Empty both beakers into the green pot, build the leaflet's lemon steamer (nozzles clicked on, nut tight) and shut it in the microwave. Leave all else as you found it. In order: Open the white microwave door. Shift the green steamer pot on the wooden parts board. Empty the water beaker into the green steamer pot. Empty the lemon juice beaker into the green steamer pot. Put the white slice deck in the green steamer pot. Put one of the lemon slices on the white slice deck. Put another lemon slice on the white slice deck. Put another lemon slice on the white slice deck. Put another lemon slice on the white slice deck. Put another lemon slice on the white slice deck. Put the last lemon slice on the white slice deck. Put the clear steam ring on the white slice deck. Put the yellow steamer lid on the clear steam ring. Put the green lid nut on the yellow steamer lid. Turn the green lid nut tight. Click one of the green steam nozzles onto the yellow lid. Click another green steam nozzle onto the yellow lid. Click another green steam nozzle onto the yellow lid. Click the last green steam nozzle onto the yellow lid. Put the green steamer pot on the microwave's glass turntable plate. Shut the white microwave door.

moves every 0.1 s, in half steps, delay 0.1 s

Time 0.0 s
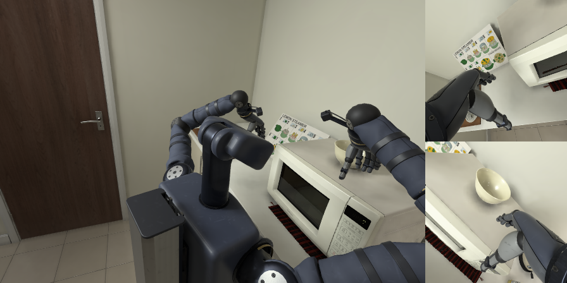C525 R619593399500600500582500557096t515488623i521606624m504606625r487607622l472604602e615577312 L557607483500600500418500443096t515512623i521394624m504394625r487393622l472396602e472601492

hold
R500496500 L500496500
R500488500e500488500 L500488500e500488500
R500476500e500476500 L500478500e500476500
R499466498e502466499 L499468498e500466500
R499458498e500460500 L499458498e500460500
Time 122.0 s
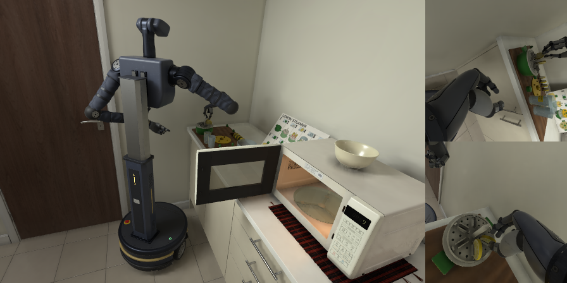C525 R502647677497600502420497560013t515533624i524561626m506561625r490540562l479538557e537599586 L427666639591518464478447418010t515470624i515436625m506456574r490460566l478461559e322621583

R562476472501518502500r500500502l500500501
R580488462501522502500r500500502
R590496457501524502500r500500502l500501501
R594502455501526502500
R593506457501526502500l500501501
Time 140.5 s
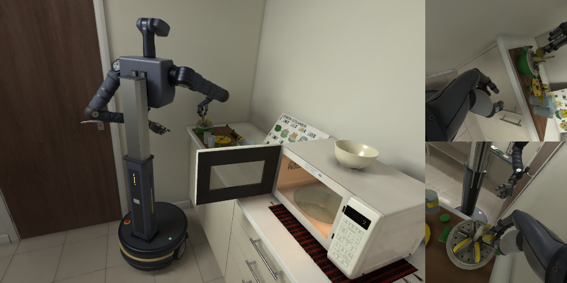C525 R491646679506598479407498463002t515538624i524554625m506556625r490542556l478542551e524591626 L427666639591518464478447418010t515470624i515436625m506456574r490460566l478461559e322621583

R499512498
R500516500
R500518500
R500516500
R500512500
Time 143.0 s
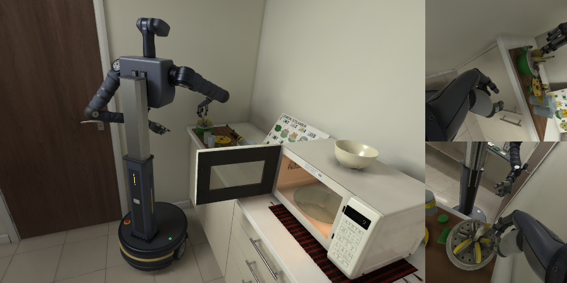C525 R491645679506598480406499465014t515533625i524561625m506561625r490540565l478540558e525591625 L427666639591518464478447418010t515470624i515436625m506456574r490460566l478461559e322621583

R516428487501510502500
R539446475503522501500
R561470461504534503500
R577488448505544504500
R584496441506548503500
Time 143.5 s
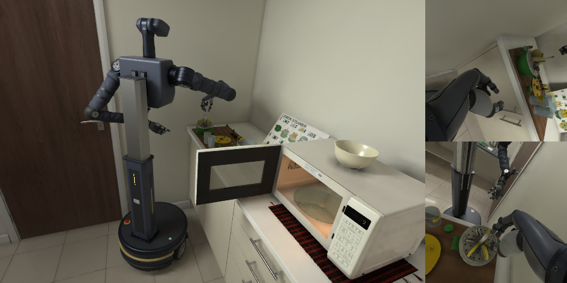C525 R501631672501598482401498484014t515533625i524561625m506561625r490540566l479539559e535585615 L427666639591518464478447418010t515470624i515436625m506456574r490460566l478461559e322621583

R586498441506548503500
R584500441506548503500e537468383
R584500441508550502500
R584502441507550501500
R583510442507548501500
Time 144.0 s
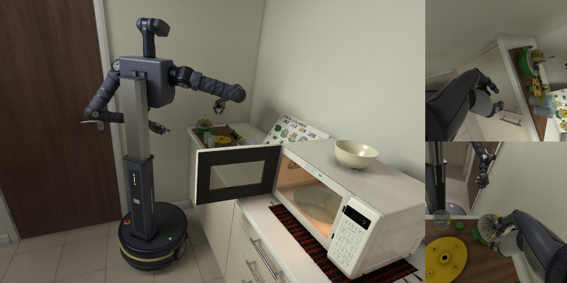C525 R524631656492599490405495530014t515533625i524561625m506561625r490540566l479539559e546579583 L427666639591518464478447418010t515470624i515436625m506456574r490460566l478461559e322621583

R579520444507546501500
R575534449506542499500
R571548451505542497500
R571556451505542497500
R571558451505540497500
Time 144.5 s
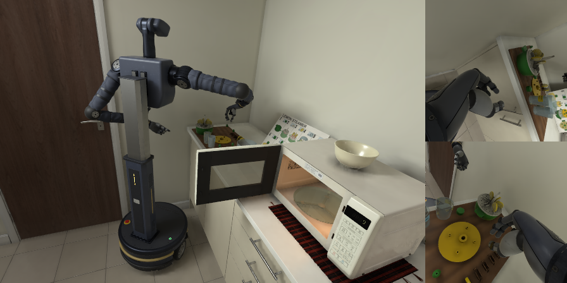C525 R544640642491600500425493566014t515533625i524561625m506561625r490540566l479539559e546568560 L427666638591518464478447418010t515470624i515436625m506456574r490460566l478461559e322621583

R571558451505540497500
R569556452507540496500
R565554452506540494500
R561550456504536495500
R545538469504526498500
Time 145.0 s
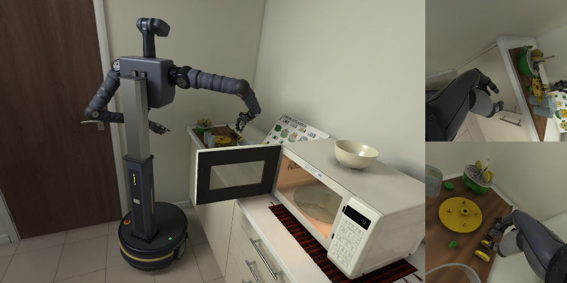C525 R563655629495600508454491589014t515533625i524561625m506561625r490540566l479539559e545562553 L427666638591518464478447418010t515470624i515436625m506456574r490460566l478461559e322621583

R528524480502516499500
R513512491502508499500
hold
R498500501499500498500
hold
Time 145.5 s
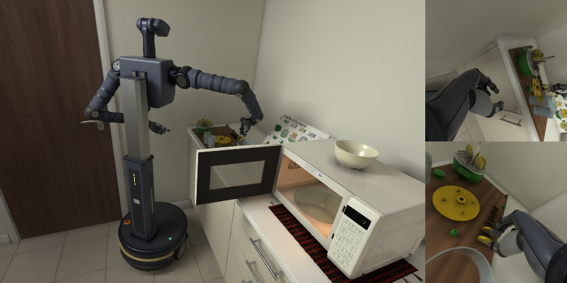C525 R569660625496599510464489593014t515533625i524561625m506561625r490540566l479539559e545563553 L427666638591518464478447418010t515470624i515436625m506456574r490460566l478461559e322621583

hold
R498504501501500502500
R498510501
R498520501501500502500
R498526501
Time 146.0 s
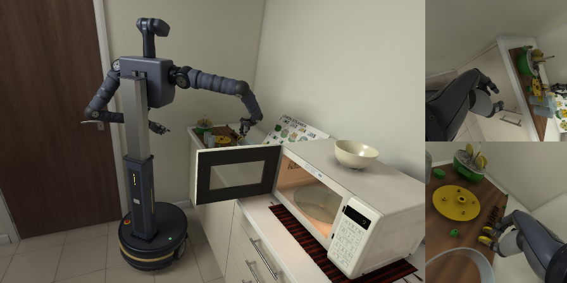C525 R569661626496599510464489593014t515533625i524561625m506561625r490540566l479539559e545564553 L427666638591518464478447418010t515470624i515436625m506456574r490460566l478461559e322621583

R496526502501500502500
R498522501
R498516501
R498510501
hold
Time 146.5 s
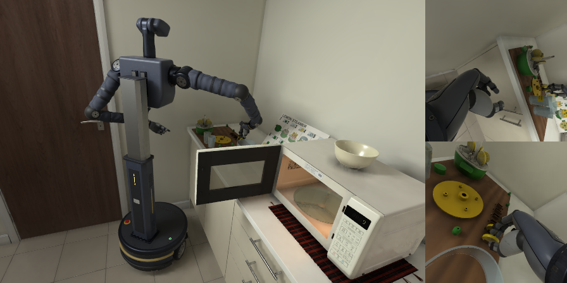C525 R568667626495599511464488593014t515533625i524561625m506561625r490540566l479539559e545569555 L427666638591518464478447418010t515470624i515436625m506456574r490460566l478461559e322621583

hold
hold
Rt500506500i499495500m500495500
hold
Rt500506500i500494500m500495500
